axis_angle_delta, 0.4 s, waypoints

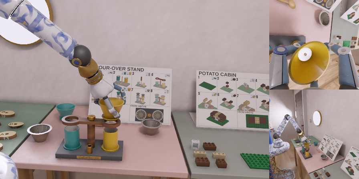R 441 -342 188, 33 -46 -82, -43 -85 30, 61, tips 0 -40 146, 30 18 146, -36 21 147. Base. Camera -418 -407 537, 95 0 -30, 1 -100 5

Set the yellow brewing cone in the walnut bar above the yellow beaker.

position: -0.1 -0.1 -2.0; rotation: 0.33 0.94 -0.02 0.6; gripper: 4.7; thumb: 0.0 0.1 0.0; index: 0.1 0.0 0.0; middle: 0.2 -0.2 0.0
base: 0.0 0.0 0.0
